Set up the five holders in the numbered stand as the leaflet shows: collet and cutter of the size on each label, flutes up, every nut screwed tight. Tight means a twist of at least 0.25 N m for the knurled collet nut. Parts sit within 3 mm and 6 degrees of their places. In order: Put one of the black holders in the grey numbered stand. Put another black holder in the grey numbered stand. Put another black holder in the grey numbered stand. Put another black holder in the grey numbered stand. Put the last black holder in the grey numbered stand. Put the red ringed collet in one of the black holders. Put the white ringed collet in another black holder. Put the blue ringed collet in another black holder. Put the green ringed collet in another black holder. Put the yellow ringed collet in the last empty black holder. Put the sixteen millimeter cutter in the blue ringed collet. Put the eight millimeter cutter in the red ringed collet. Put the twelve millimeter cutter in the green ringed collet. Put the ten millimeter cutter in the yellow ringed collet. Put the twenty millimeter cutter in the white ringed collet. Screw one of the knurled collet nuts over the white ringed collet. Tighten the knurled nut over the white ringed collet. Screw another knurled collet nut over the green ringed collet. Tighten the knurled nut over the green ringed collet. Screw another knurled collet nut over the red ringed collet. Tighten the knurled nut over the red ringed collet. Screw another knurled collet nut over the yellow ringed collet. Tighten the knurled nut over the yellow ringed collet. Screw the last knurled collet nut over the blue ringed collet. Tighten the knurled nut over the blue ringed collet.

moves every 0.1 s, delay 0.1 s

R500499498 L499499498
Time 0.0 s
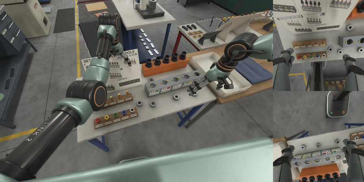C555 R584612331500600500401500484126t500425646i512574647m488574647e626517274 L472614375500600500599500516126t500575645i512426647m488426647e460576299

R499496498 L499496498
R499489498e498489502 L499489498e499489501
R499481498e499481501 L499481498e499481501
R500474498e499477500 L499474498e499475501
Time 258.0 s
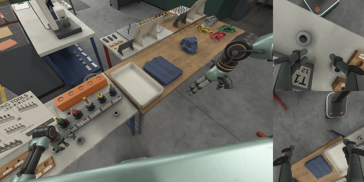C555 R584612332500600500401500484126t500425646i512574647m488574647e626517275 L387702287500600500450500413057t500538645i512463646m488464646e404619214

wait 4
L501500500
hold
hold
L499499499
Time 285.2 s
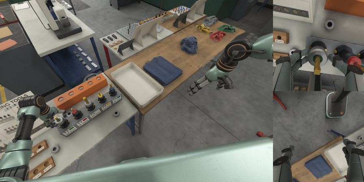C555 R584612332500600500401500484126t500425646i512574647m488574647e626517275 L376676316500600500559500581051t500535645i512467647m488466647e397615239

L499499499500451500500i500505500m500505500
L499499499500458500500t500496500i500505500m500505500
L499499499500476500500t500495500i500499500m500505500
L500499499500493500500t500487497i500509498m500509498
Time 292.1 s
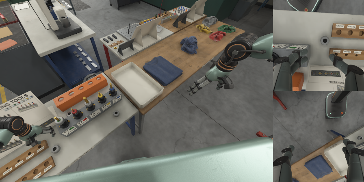C555 R584612332500600500401500484126t500425646i512574647m488574647e626517275 L365677286500600500437500422057t500538646i512463647m488464647e378596211

L493530479501449500500
L495533484501449500500
L498534491500451500500
L499533495500455500500
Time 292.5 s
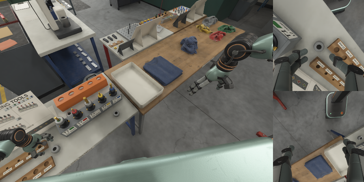C555 R584612332500600500401500484126t500425646i512574647m488574647e626517275 L363689279500600500497500400057t500538646i512463647m488464647e381599208

L500527498500462500500
L500523499500469500500
L501515499500480500500
L501510499500490501500
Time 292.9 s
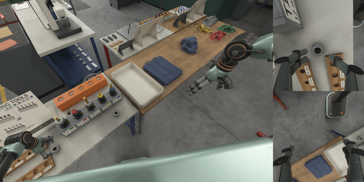C555 R584612332500600500401500484126t500425646i512574647m488574647e626517275 L363701279501600500548499412057t500538646i512463647m488464647e389608212

L500504499
hold
hold
L499506499
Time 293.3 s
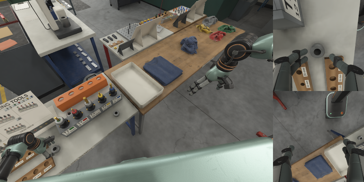C555 R584612332500600500401500484126t500425646i512574647m488574647e626517275 L363702279500600500551500414057t500538646i512463647m488464647e390609212

L499514499501500500500
L499519500
L500518499t500496500i500504500m500504500
L500514499t500495500i500510500m500505500
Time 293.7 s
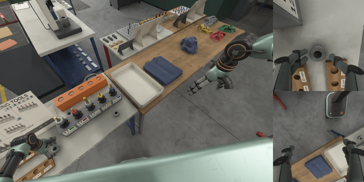C555 R584612332500600500401500484126t500425646i512574647m488574647e626517275 L363709279500600501551500414057t500538646i512463647m488464647e392612215

L500509499t500495500i500505500m500505500
L500504499t500495500i500505500m500505500
Lt500495500i500498500m500505500
Lt500499500i500501500m500501500
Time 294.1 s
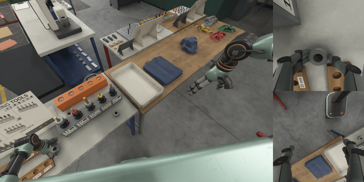C555 R584612332500600500401500484126t500425646i512574647m488574647e626517275 L363712279500600501551501414045t500532646i512469647m488469647e394614217

Lt500487497i500511498m500509498
L500498499500499500500t500476491i500522494m500519494
L501491499500495500500t500470487i500526492m500525492
L503482500500489500500t500473490i500523493m500522494
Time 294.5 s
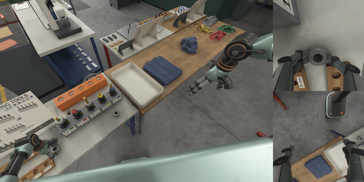C555 R584612332500600500401500484126t500425646i512574647m488574647e626517275 L363712279500600501552500415041t500529645i512471646m488471646e394614217

L511474502500480500500
L521470505500471500500t500476491m500521494
L533469508500464500500t500477492i500522494m500520495
L540470512500460499500i500521495
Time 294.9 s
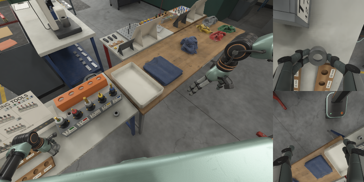C555 R584612332500600500401500484126t500425646i512574647m488574647e626517275 L369701280500600500576501436041t500528645i512470646m488471646e392611212

L542468518500456499500t500478493m500519495
L538466523500455499500t500479493i500520494
L532463531500454500500i500520494m500518495
L524463536500454500500t500480494i500519495
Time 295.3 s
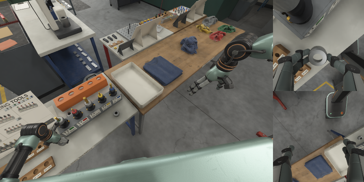C555 R584612332500600500401500484126t500425646i512574647m488574647e626516275 L385688288500600500600500492041t500529645i512471647m488471646e395612210

L517462541500453499500m500517496
L510464542500454499500i500518495
L507464544500454500500
L506464544500455500500t500481494m500516496
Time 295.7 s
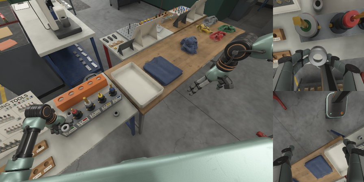C555 R584612332500600500401500484126t500425646i512574647m488574647e626517275 L392673306500600500583500556041t500529645i512471647m488471646e400618224

L505466542500457500500i500517495
L505469539500460500500m500515496
L504474535500465500500
L503481530500470500500
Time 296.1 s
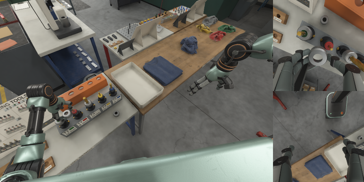C555 R584612332500600500401500484126t500425646i512574647m488574647e626517274 L394660323500600500536500593041t500529645i512471647m488471646e406619244

L502496521500476500500
L502508513500481500500
L501512505501488500500
L499509501501494501500
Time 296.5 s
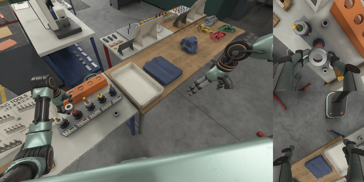C555 R584612332500600500401500484126t500425646i512574647m488574647e626517274 L395659332500600499505501600041t500529645i512471647m488471646e410617255

hold
L500501499
L500499499
hold
hold
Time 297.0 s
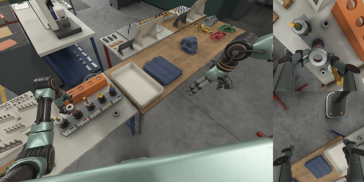C555 R584612332500600500401500484126t500425646i512574647m488574647e626517274 L395661332500600500502500600041t500529645i512471647m488471646e411618255

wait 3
L500506498500497499500
L500515498500495499500
L500521498500496500500
L500522499500498500500
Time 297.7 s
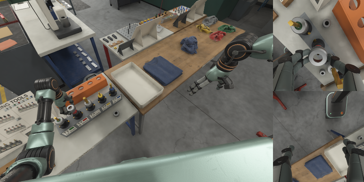C555 R584612332500600500401500484126t500425646i512574647m488574647e626517274 L395666332500600500498500600041t500529645i512471647m488471646e412618255

L500519499
L500514498500499500500
L500509498
L500506499501502500500
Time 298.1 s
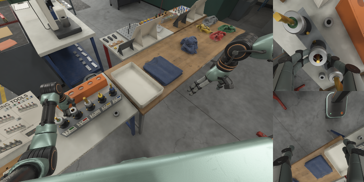C555 R584612332500600500401500484126t500425646i512574647m488574647e626517274 L395673332500600499496501600041t500529645i512471647m488471646e413619254

L500503499501515500500
L500501499500531500500
L501501498500545500500
L501501498500554500500
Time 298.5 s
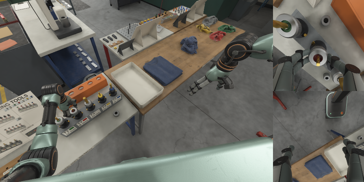C555 R584612332500600500401500484126t500425646i512574647m488574647e626517275 L395675332500600500517500599041t500529645i512471646m488471646e413619255

L501501498500557500500t500480494i500518495m500516496
L501501498500557500500
L501501498500558500500
L501501498500558499500
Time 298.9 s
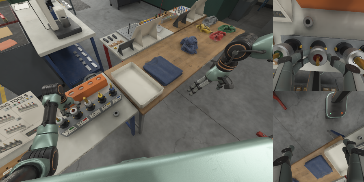C555 R584612332500600500401500484126t500425646i512574647m488574647e626517275 L395675332499600500582501558041t500529645i512471646m488471646e414619254

L501501498500557499500
L501501498500558499500
L501501498500558500500
L500501498500558500500
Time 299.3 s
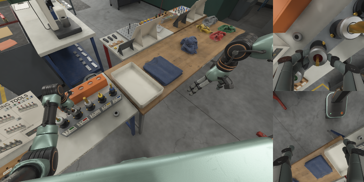C555 R584612332500600500401500484126t500425646i512574647m488574647e626517275 L395675332500600500595500469041t500529645i512471646m488471646e414619254

L500501498500557500500
L500501498499557500500
L500501498499557500500
L500501498500558499500
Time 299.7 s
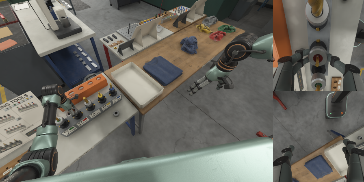C555 R584612332500600500401500484126t500425646i512574647m488574647e626517275 L395675331499600500551501414041t500529645i512471646m488471646e414619254

L500501498500559499500
L500501498500557500500
L500501498499557500500
L500501498499557500500
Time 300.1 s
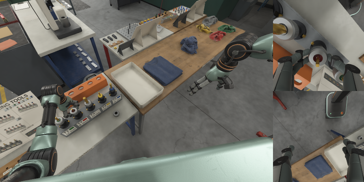C555 R584612332500600500401500484126t500425646i512574647m488574647e626517275 L394675331500600501471501404041t500529645i512471646m488471646e413619253

L500501498499557500500
L500501498500557500500
L500501498500558500500
L500501499500557500500
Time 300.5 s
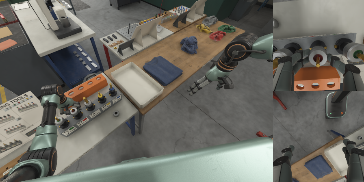C555 R584612332500600500401500484126t500425646i512574647m488574647e626517274 L394675331500600501410500456041t500529645i512471646m488471646e413619253

L500501499499558500500
L500501499499558500500
L500501499500557500500
L500501499500556500500t500485496i500513497m500512497
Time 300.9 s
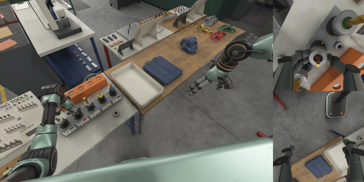C555 R584612332500600500401500484126t500425646i512574647m488574647e626517275 L394675332500600500411500545041t500529645i512471646m488471646e413619254

L500501499500551500500t500495499i500505499m500504499
L500501499500540500500t500501500i500499500m500499500
L500501499500524500500t500502500i500498500m500498500
Lt500503500i500497500m500497500
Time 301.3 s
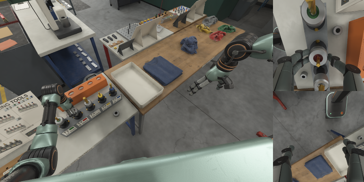C555 R584612332500600500401500484126t500425646i512574647m488574647e626517275 L394675332500600500453500588043t500531645i512470646m488470646e413619255

L500500499500502500500t500503500i500497500m500497500
hold
Lm500498500
L499499498501497500500t500501500
